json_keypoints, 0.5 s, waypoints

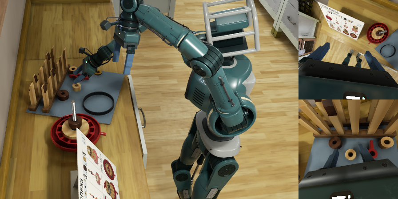R 622 -395 1011, 71 -3 -70, -5 -100 0, 62. L 459 125 1473, 18 29 -94, 20 -95 -26, 110. Base. Camera 591 1136 2239, -17 -72 -67, -98 17 7
{"right": {"points": [536.5, -391.5, 1095.4, 623.8, -354.4, 1011.3, 619.8, -436.5, 1011.0]}, "left": {"points": [437.0, 90.0, 1585.3, 471.6, 64.0, 1455.9, 445.6, 186.8, 1489.5]}, "base": [0.0, 0.0, 0.000]}

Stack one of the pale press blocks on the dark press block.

{"right": {"points": [536.7, -390.7, 1035.6, 624.1, -353.7, 951.4, 620.1, -435.8, 951.3]}, "left": {"points": [437.3, 90.3, 1585.1, 471.8, 64.3, 1455.6, 445.8, 187.2, 1489.3]}}
